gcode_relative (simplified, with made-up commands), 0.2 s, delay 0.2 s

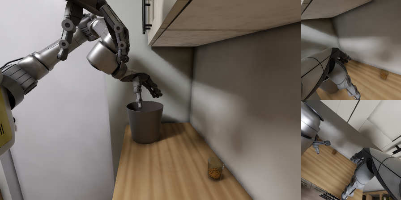R 482 -73 464, 0 0 -100, 100 0 0, 104, tips 9 -10 133, 25 112 135, 7 113 135, -11 113 131. L 620 156 303, 42 -15 -90, -61 -77 -16, 104, tips 9 10 133, 25 -112 135, 6 -113 135, -11 -113 131. Camera 578 -418 451, 7 96 -25, 100 -7 0

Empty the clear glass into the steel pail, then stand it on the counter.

T2 G91 G1 X26.9 Y-18.4 Z-31.0 A-3.5 B-4.3 C5.9 S103.7
